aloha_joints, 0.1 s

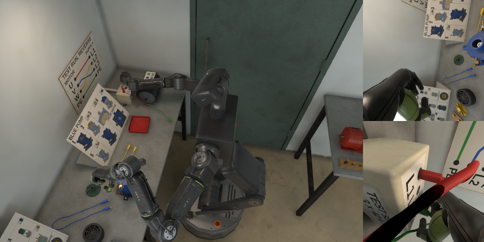R joints 60 33 -55 55 -6 -67 10, 673 -486 908, -2 -87 -49, 100 -3 0, 8, tips 16 31 105, 18 65 107, 7 44 67, -10 41 59, -21 39 54. L joints 61 69 -14 117 65 -101 -14, 442 417 1171, 28 50 -82, -87 49 0, 8, tips 17 -30 106, 18 -64 108, 6 -43 75, -10 -40 66, -21 -39 60. Torso joints 406. Base. Camera -5 792 2220, 15 -59 -80, -98 -21 -3
[1.056, 1.199, -0.247, 2.046, 1.137, -1.759, -0.250, 0.08, 0.017, -0.030, 0.106, 0.018, -0.064, 0.108, 0.006, -0.043, 0.075, -0.010, -0.040, 0.066, -0.021, -0.039, 0.060, 1.040, 0.572, -0.963, 0.954, -0.106, -1.163, 0.179, 0.09, 0.016, 0.031, 0.105, 0.018, 0.065, 0.107, 0.007, 0.044, 0.067, -0.010, 0.041, 0.059, -0.021, 0.039, 0.054, 0.406, 0.000, 0.000, 0.000]

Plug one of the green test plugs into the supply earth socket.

[1.055, 1.199, -0.247, 2.045, 1.137, -1.758, -0.250, 0.08, 0.017, -0.031, 0.106, 0.018, -0.064, 0.108, 0.006, -0.043, 0.075, -0.010, -0.041, 0.066, -0.022, -0.039, 0.059, 1.040, 0.559, -0.964, 0.976, -0.112, -1.195, 0.181, 0.11, 0.016, 0.029, 0.106, 0.018, 0.065, 0.108, 0.006, 0.044, 0.075, -0.010, 0.040, 0.062, -0.022, 0.039, 0.055, 0.406, 0.000, 0.000, 0.000]
